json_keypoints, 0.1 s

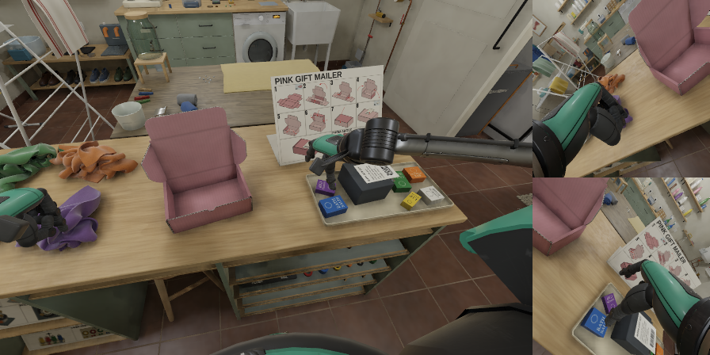R 427 -294 162, 11 -12 -99, 99 10 10, 91, tips 15 -6 124, 24 98 127, 6 101 125, -10 41 66, -22 39 60. L 420 271 195, 14 -3 -99, -98 15 -14, 0, tips 21 -44 80, 17 -47 124, 6 -44 75, -10 -40 66, -23 -39 60. Base. Head -19 46. Camera 88 -26 573, 64 -23 -73, -32 -95 1
{"right": {"points": [413.4, -279.5, 280.7, 372.0, -300.1, 156.8, 482.0, -288.7, 168.0], "thumb": [14.6, -6.2, 124.2], "index": [23.6, 98.3, 126.6], "middle": [6.2, 101.5, 125.4], "ring": [-10.2, 40.6, 66.1], "little": [-21.6, 38.8, 59.5]}, "left": {"points": [404.2, 273.9, 313.4, 410.7, 272.3, 193.2, 430.3, 269.2, 196.0], "thumb": [21.1, -44.2, 80.4], "index": [17.4, -46.6, 124.1], "middle": [5.9, -43.6, 74.6], "ring": [-9.8, -40.3, 66.1], "little": [-22.5, -38.6, 59.7]}, "base": [0.0, 0.0, 0.000], "head": [-0.328, 0.798]}

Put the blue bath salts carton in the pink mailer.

{"right": {"points": [402.6, -296.7, 270.3, 368.8, -316.5, 147.6, 462.2, -309.2, 156.7], "thumb": [14.8, 3.1, 124.2], "index": [23.7, 92.4, 125.4], "middle": [6.2, 89.5, 125.4], "ring": [-10.2, 40.6, 66.0], "little": [-21.5, 38.8, 59.5]}, "left": {"points": [403.6, 273.6, 313.7, 410.2, 272.0, 193.5, 429.7, 268.9, 196.3], "thumb": [21.1, -43.7, 80.5], "index": [17.1, -48.0, 125.1], "middle": [5.9, -43.6, 74.5], "ring": [-9.8, -40.3, 66.6], "little": [-22.5, -38.6, 60.4]}, "base": [-0.1, -0.1, 0.000], "head": [-0.327, 0.798]}
